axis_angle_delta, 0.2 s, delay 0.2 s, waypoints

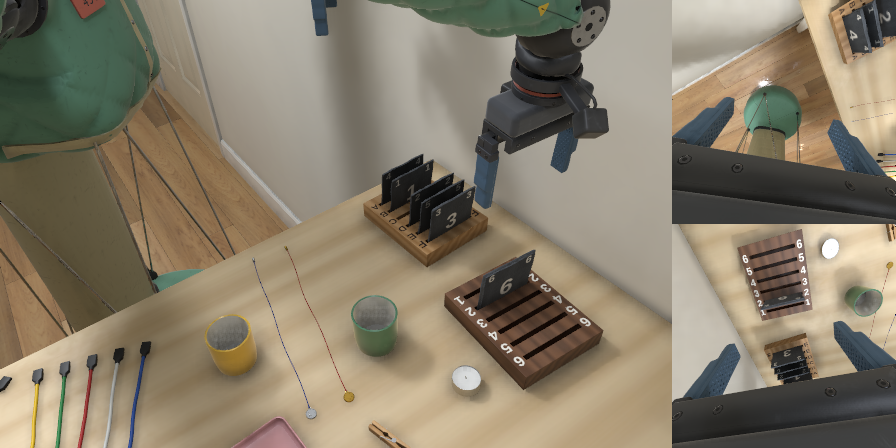R 829 -364 250, -3 4 -100, -81 -58 0, 110. L 542 21 312, 0 0 -100, 0 -100 0, 110. Camera 708 -929 684, -15 73 -66, 99 12 -10

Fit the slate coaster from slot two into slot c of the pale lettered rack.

right position: 0.0 0.0 -4.1; rotation: -0.13 -0.13 0.98 0.9
left position: 0.0 0.0 -4.1; rotation: -0.51 -0.86 0.08 0.1
